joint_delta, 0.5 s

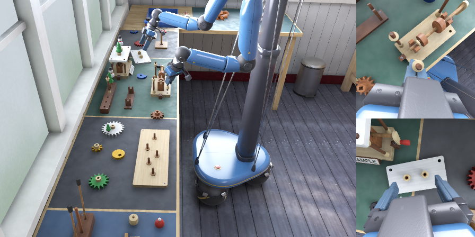R joints 20 17 80 16 -76 -38, 605 -348 905, 42 13 -90, 29 -96 0, 94. L joints 2 -12 116 21 -86 -49, 422 148 919, 30 -34 -89, -76 -65 0, 8. Torso joints 776. Base. Camera 398 1642 1774, -2 -80 -59, -100 0 3

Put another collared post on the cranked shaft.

R500501499500500500500 L500499484501515495492 B500500500
